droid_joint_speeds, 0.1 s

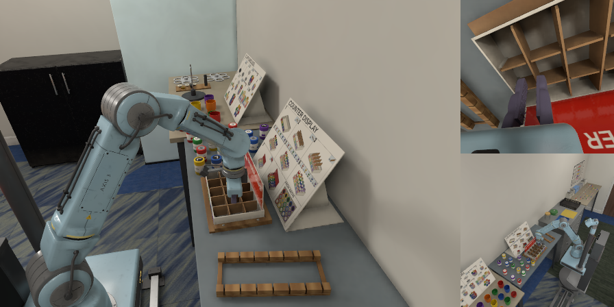R joints -30 31 -1 100 -14 59 19, 500 251 73, -3 0 -100, 12 99 0, 15. Torso joints 410. Base. Camera 384 -496 694, 13 84 -52, 98 -17 -4

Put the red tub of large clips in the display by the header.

[-0.07, -0.04, -0.10, -0.06, 0.15, 0.19, 0.44, 0.79, 0.000, 0.000, 0.000, 0.00]
